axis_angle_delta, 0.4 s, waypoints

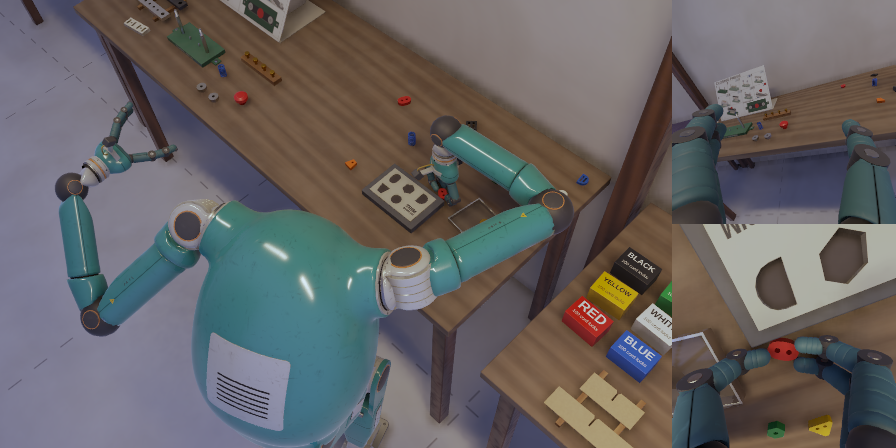R 470 -182 6, 0 0 -100, 68 74 -1, 23, tips 0 -22 129, 12 18 130, -12 17 130. L 262 499 221, 96 -27 -7, -27 -89 -36, 126, tips 0 75 145, 12 -74 147, -12 -74 147. Base. Camera -547 -493 1445, 48 30 -82, 41 -91 -10

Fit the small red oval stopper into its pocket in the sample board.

right position: 0.0 0.0 0.3; gripper: 0.8; thumb: 0.0 0.3 -0.1; index: 0.0 -0.3 -0.1; middle: 0.0 -0.2 -0.1
base: 0.0 0.0 0.0
